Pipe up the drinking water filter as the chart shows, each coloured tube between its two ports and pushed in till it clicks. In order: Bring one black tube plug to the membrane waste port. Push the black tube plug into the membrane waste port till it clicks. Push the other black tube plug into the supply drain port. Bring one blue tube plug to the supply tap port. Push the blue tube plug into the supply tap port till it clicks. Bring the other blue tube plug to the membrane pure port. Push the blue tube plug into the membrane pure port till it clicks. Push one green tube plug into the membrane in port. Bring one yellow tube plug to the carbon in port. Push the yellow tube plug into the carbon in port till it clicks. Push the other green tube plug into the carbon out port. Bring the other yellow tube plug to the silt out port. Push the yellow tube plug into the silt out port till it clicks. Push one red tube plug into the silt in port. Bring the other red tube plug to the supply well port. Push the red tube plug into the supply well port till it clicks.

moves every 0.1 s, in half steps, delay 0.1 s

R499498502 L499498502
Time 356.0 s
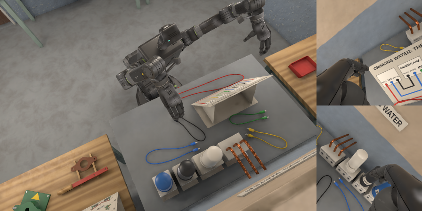C565 R511701347500600500559500419096t515488623i521606624m504606625r487607622l472604602e452712392 L621709432500600500441500581096t515512623i521394624m504394625r487393622l472396602e602718505

R499500502
L499500502
Re493498495 Le503496502
R497498500e489494495 L497500500e504494508
Re483490493 Le505490511
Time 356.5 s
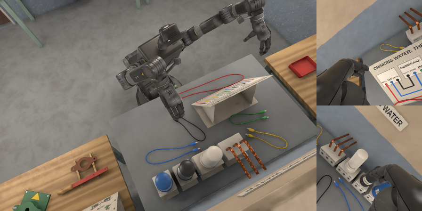C565 R511702347500600500559500419096t515488623i521606624m504606625r487607622l472604602e452712392 L622710432500600500441500581096t515512623i521394624m504394625r487393622l472396602e602718505

Re483490493 Le506490512
Re480488493 Le508488513
R500502500e479486492 L500500500e507484515
Re476484493 Le507482517
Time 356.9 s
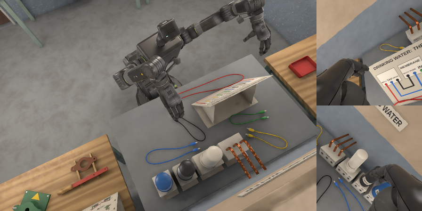C565 R511702347500600500559500419096t515488623i521606624m504606625r487607622l472604602e448709391 L621710432500600500441500581096t515512623i521394624m504394625r487393622l472396602e604715508

Re475482494 L499500502e506480519
Re475480494 Le508478520
Re475478494 Le508476520
Re474476496 Le506474522
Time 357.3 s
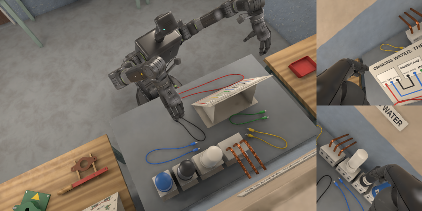C565 R511702346500600500559500419096t515488623i521606624m504606625r487607622l472604602e443706390 L621710432500600500441500581096t515512623i521394624m504394625r487393622l472396602e605711512

Re474474496 Le505472521
Re474474499 Le505472521
Re475474497 Le505472521
Re477472498 Le505470521
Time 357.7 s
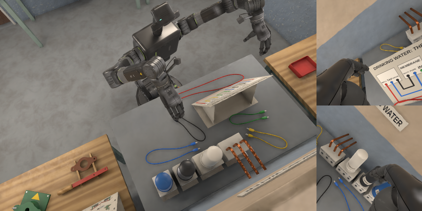C565 R511702347500600500559500419096t515488623i521606624m504606625r487607622l472604602e438701390 L621710432500600500441500581096t515512623i521394624m504394625r487393622l472396602e606706516

Re476470500 Le503468520
R498500503e477470501 Le503470520
Re478472499 Le503472517
Re481474499 Le503472517
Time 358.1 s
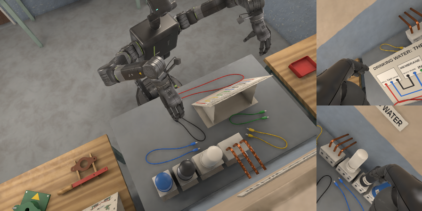C565 R511702347500600500559500419096t515488623i521606624m504606625r487607622l472604602e434695389 L621710432500600500441500581096t515512623i521394624m504394625r487393622l472396602e606700520

Re484474498 Le501470516
R499496502e484474498 Le502472514
Re483470500 L498496503e502472514
Re483470500 Le502470514
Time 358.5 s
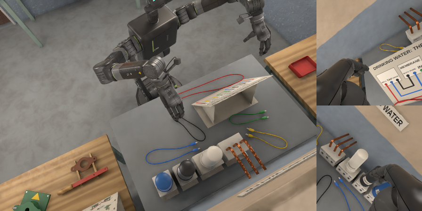C565 R511702347500600500559500419096t515488623i521606624m504606625r487607622l472604602e430690389 L622710432500600500441499581096t515512623i521394624m504394625r487393622l472396602e607694523

Re484470498 Le502470514
Re484470498 Le502468514
Re484468498 Le503466512
Re486468500 L499498502e503466512
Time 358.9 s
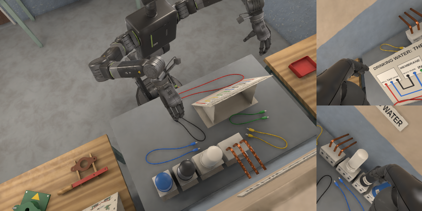C565 R511702347500600500559500419096t515488623i521606624m504606625r487607622l472604602e427684389 L621710432500600500441500581096t515512623i521394624m504394625r487393622l472396602e607689526

Re486470500 Le502468511
R496496502e488474499 Le503474510
Re491478499 Le503478507
Re494482498 Le502482504
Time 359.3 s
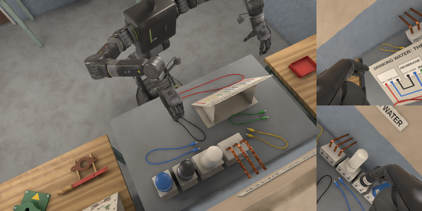C565 R511702347500600500559500419096t515488623i521606624m504606625r487607622l472604602e424678389 L622710432500600500441500581096t515512623i521394624m504394625r487393622l472396602e608682528

Re496484499 L499496502e502484504
Re496486499 Le502486504
hold
Re498492499 Le502492501
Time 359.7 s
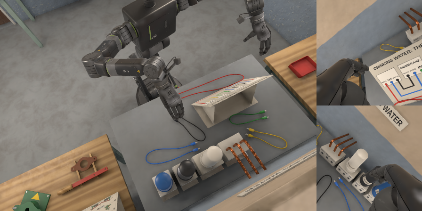C565 R511702347500600500559500419096t515488623i521606624m504606625r487607622l472604602e423675389 L622710432500600500441500581096t515512623i521394624m504394625r487393622l472396602e608679529

hold
hold
hold
hold
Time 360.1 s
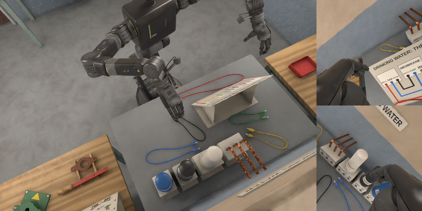C565 R511702347500600500559500419096t515488623i521606624m504606625r487607622l472604602e423674389 L621710432500600500441500581096t515512623i521394624m504394625r487393622l472396602e608678529

hold
E500504
E501524
E502552
E503575
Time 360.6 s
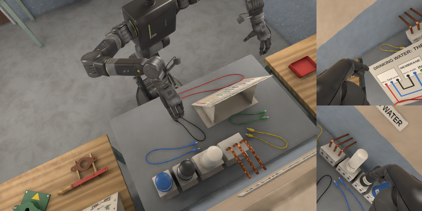C565 R511702347500600500559500419096t515488623i521606624m504606625r487607622l472604602e423674389 L622710432500600500441500581096t515512623i521394624m504394625r487393622l472396602e608678529

E504578
E503558
hold
hold
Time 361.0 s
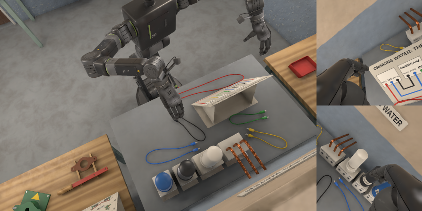C565 R511702347500600500559500419096t515488623i521606624m504606625r487607622l472604602e423674389 L622710432500600500441500581096t515512623i521394624m504394625r487393622l472396602e608678529

hold
hold
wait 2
R511506506502504501500t500501501i500499501m500498500r500498500l500499501
R524516511505508504500t500507501i500493501m500493500r500493500l500495503
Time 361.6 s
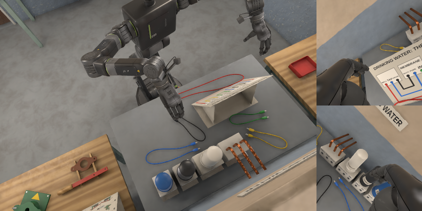C565 R511702347500600500559500419096t515488623i521606624m504606625r487607622l472604602e423674389 L621710432500600500441500581096t515512623i521394624m504394625r487393622l472396602e608678529

R544532518512516507500t500511501i500488501m500488500r500488500l500492504
R557542520517520508500t500515501i500486501m500488500r500488500l501492504
R564550525521520508500t500513500i500488500m500488500r500488500l501492504
R561548525521520505500t500512500i500489500m500488500r500488500l500492503
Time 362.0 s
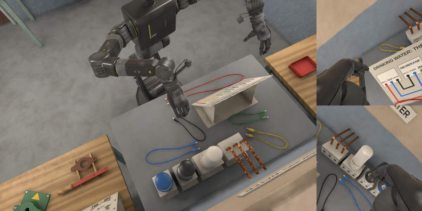C565 R520709350496600509550510414075t515502624i521591626m504593625r488593622l472596607e432673387 L622710432500600500441500581096t515512623i521394624m504394625r487393622l472396602e608678529

R546538522519516504500t500513500i500490500m500488500r500488500l500491502e560504497
R530526517513510502500t500511500i500489500m500488500r500488500l500488501e543500499
R513512510507504500500t500504500i500495500m500495500r500495500l500489500
Rt500502500i500496500m500495500r500496500l500496500
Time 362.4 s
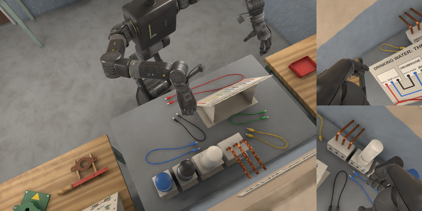C565 R528716354494598521542521412047t515516624i521578626m504578625r488578622l473582609e444673386 L622710432500600500441500581096t515512623i521394624m504394625r487393622l472396602e608678529

Rm500499500l500498500
Rt501511498i500493499m500496499l500499500
Rt500500499i500499500m500499500
Rt500499500
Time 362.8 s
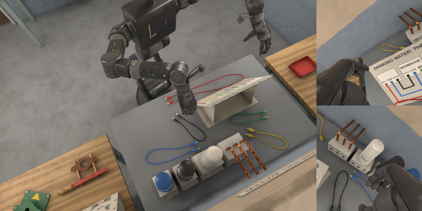C565 R529716354495598521541522412037t516522624i521573625m504575625r488576622l472578609e444674386 L622710432500600500441500581096t515512623i521394624m504394625r487393622l472396602e608678529

Rt499496501
R496496502
R495496504 L496496502
hold
hold
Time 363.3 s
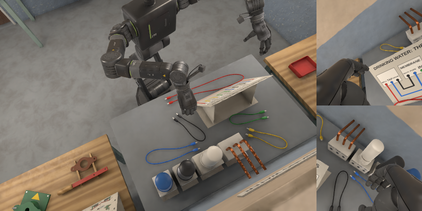C565 R529716354495598521541522412042t515518624i521575626m504575625r488576622l472578609e444673387 L622710432500600500441500581096t515512623i521394624m504394625r487393622l472396602e608678529

hold
B501500501
B508503505
B520509514
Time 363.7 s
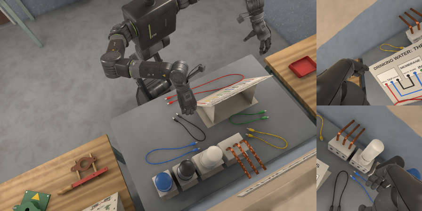C565 R529716354495598521542521412042t515518624i521575626m504575625r488576622l472578609e444673386 L622709432500600500441500581096t515512623i521394624m504394625r487393622l472396602e608678529

B533515523
B542519529
B544520530
B539518527
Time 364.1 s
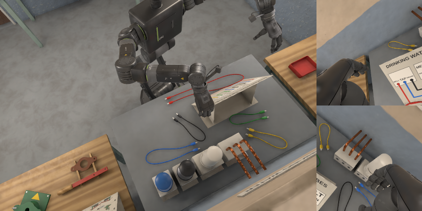C565 R552716350494598521548521415042t515518624i521575626m504575625r488576622l472578609e463674378 L639709434500600500436500576096t515512623i521394624m504394625r487393622l472396602e618678530

B528513520
B514507510
hold
hold
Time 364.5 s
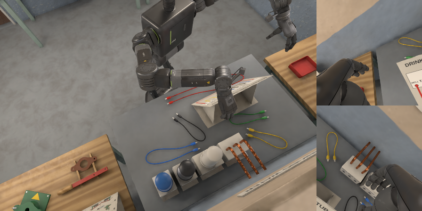C565 R571716348492597521552522417042t515518624i521575626m504575625r488576622l472578609e481673370 L654710436499600500432499573096t515512623i521394624m504394625r487393622l472396602e628678532

hold
hold
hold
hold
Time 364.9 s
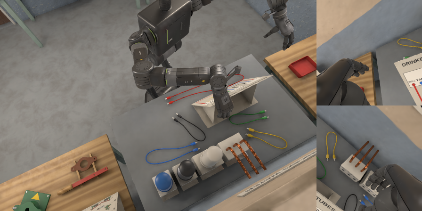C565 R568716348493598521552521417042t515518624i521575626m504575625r488576622l472578609e481674370 L651709436500600500432500573096t515512623i521394624m504394625r487393622l472396602e627678531

hold
hold
hold
hold
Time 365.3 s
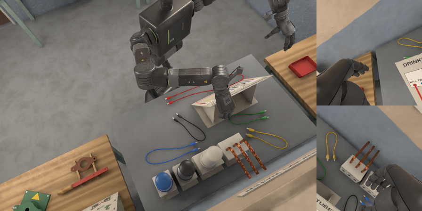C565 R569716348492598521552522417042t515518624i521575626m504575625r488576622l472578609e481673370 L652709436500600500432500573096t515512623i521394624m504394625r487393622l472396602e628678532

R506508505504502501500
R516518512511506503500
R528534526520510502500
R535544536527514503500
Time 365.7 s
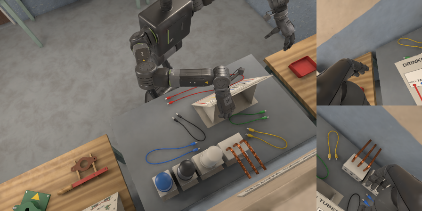C565 R571718350492596525549526417042t515518624i521575626m504575625r488576622l472578609e483674370 L652710436500600500432500573096t515512623i521394624m504394625r487393622l472396602e628678531

R534550543533516503500
R529550542533516503500
R518540533528514502500
R512528525520508502500
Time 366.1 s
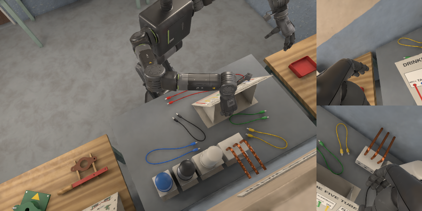C565 R578728358493589546540544420042t515518624i521575626m504575625r488576622l472578609e491680370 L652710436500600500432500573096t515512623i521394624m504394625r487393622l472396602e628678531

R503512511510504501500
R500504506
hold
hold
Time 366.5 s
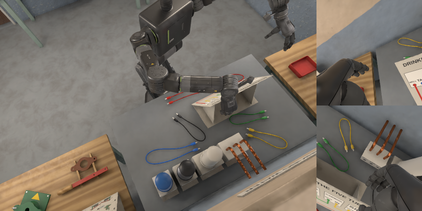C565 R579730361494586551538550422042t515518624i521575626m504575625r488576622l472578609e494682370 L652710436500600500432500573096t515512623i521394624m504394625r487393622l472396602e628678531

R492518509
R488540519e484508493
R485554524
R485552524
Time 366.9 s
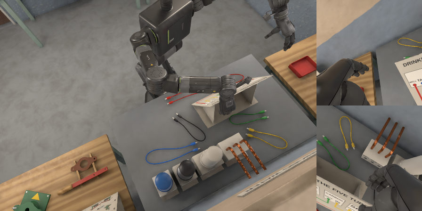C565 R578735363494586551538550422042t515518624i521575626m504575625r488576622l472578609e492683369 L652710436500600500432500573096t515512623i521394624m504394625r487393622l472396602e628678531

R484552526
R485548524
R491532516
hold
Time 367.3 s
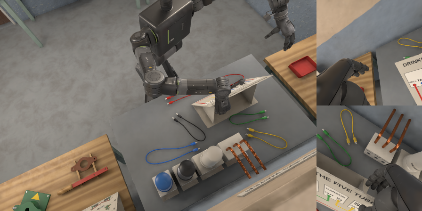C565 R576745368494586551538550422042t515518624i521575626m504575625r488576622l472578609e489687368 L652709436500600500432500573096t515512623i521394624m504394625r487393622l472396602e628678531

R497500500
Rt500503500i500496500m500497500r500497500l500498500
Rt500505500i500494500m500495500r500495500l500495500
Rt500505500i500494500m500495500r500495500
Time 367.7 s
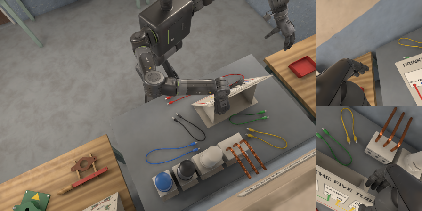C565 R576746368494586551538550422038t515519624i521573626m504574625r488574622l472577609e489688367 L652710436500600500432500573096t515512623i521394624m504394625r487393622l472396602e628678531

Rt500505500i500494500m500495500r500495500l500495500
Rt500504500i500494500m500495500r500495500l500495500
Rt500504500i500494500m500495500r500495500l500495500
Rt500504500i500494500m500495500r500495500l500495500
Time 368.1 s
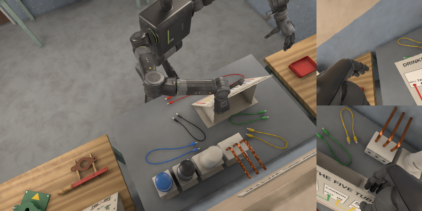C565 R575746368494586551538550422025t515525624i521565626m504567625r488568622l472570609e489688367 L652710436500600500432500573096t515512623i521394624m504394625r487393622l472396602e628678531

Rt500504500i500494500m500495500r500495500l500495500
Rt500505500i500494500m500495500r500495500l500495500
Rt500505500i500493500m500495500r500495500l500494500
Rt500505500i500493500m500495500r500495500l500494500
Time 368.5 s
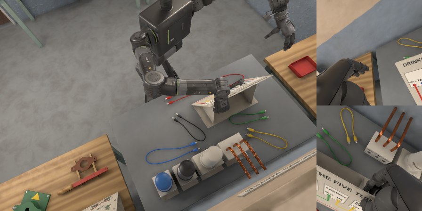C565 R575746368494586551538550422014t515530624i521557626m504561625r488562622l472564609e489688367 L652710436500600500432500573096t515512623i521394624m504394625r487393622l472396602e628678531

Rt500505500i500494499m500495500r500494500l500494500
Rt500500499i500496499m500495500r500494500l501494500
Rt500499500m500495500r500494500l501494500
Rt500503500m500500499r500494500l500494500
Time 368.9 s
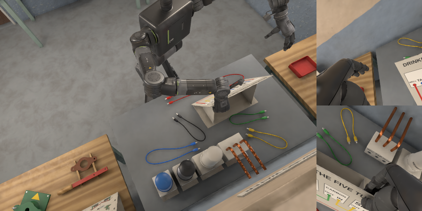C565 R575746368494586551538550422005t515533624i521551625m504555626r488554622l472556609e489688367 L652709436500600500432500573096t515512623i521394624m504394625r487393622l472396602e628678531

R496498504501502499500t501514497i499494498m500498499r500497500l500498500
R493498510501504499500t503529489i499487494m500495497r500496500l500497500
R491498519500508500500t505540478i498480489m501491495
R489500526500510500500t506539477i497477487m501491495r501492496
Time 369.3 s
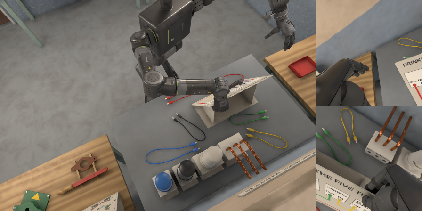C565 R575746369496585552537550421000t515538624i522550625m504551624r487551623l472552610e488688367 L652710436500600500432500573096t515512623i521394624m504394625r487393622l472396602e628678531

R490500531500512500500t505539477i496475487m501491495r502489495l501497499
R487500534500512500500l502496498
R487500537500514500500e493486502
R487500534500514500500t506539477m499492496
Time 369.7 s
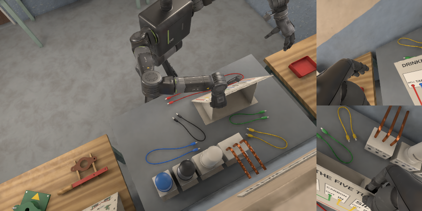C565 R573746375500586552531549419000t515538624i521549625m506550623r487550623l472550609e486686367 L652709436500600500432500573096t515512623i521394624m504394625r487393622l472396602e628678531

R491500530500512500500
R492500523500510503500
R495500517
R496500513500504503500t504531485i498482491m500495497r502492496l501499500
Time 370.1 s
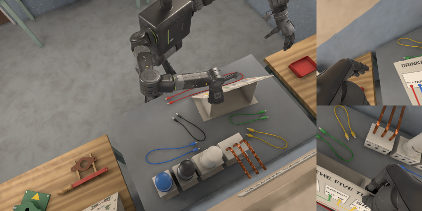C565 R572746380503585552525549417000t515537624i521549625m505550623r487550623l472550609e485684367 L652709436500600500432500573096t515512623i521394624m504394625r487393622l472396602e628678531

Rt501512496i499494497m500498499r501497499
R496500504500502500500t500499500i500501500m500501500r500501500l500501500
Rt500499500i500501500m500501500l500502500
Rt500499500i500502500m500502500r500502500
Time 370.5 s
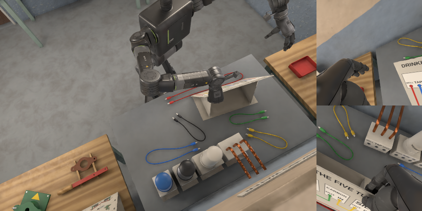C565 R572746381504585552524550417000t515535624i521550625m505551624r487551623l472551609e485684367 L652710436500600500432500573096t515512623i521394624m504394625r487393622l472396602e628678531

R499498501t500499499i500502500m500503500r500503500l500503500
Rt500496499i500507500m500506500r500507499l500507500
Rt500490500i500516500m500512501r501513500l500515500
Rt500490500i500516500m500513501r501515499
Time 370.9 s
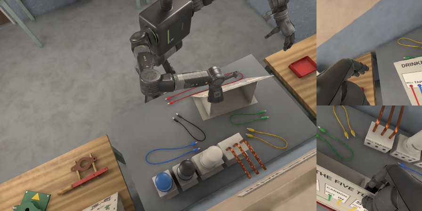C565 R572746381504585552524550416008t515532623i521555625m505556624r487556622l472557609e485684367 L652710436500600500432500573096t515512623i521394624m504394625r487393622l472396602e628678531

Rt500494501m500510501l500508500
R497498500i500504500m499505501l500506500
hold
R499494499t500501500
